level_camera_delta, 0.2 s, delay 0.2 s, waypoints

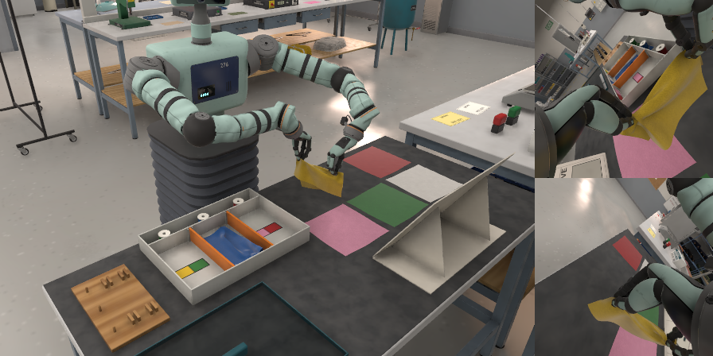R 111 695 1354, 0 100 0, 77 0 64, 0, tips 13 31 105, 16 41 105, 4 39 104. L 213 692 1250, 0 100 0, 76 0 64, 0, tips 13 -36 103, 16 -47 104, 4 -46 104. Base. Camera 856, 0 50 87, 100 0 0

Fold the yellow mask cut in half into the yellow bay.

R499500499500500499500t502520492i500487494m500496498 L499499499500500500500t502487495i500510496m500503499 B499377499
